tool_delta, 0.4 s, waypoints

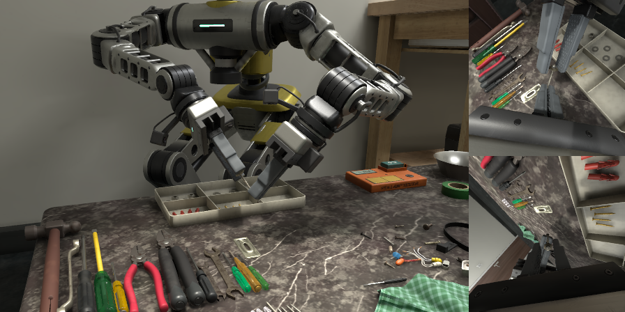R 5 216 679, 54 65 -52, -2 63 77, 23. L 41 244 653, -61 79 -2, 41 34 85, 2. Camera 739, 0 27 96, 100 0 0

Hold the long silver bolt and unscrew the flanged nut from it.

R500501500500500611500 L500500500500500500498
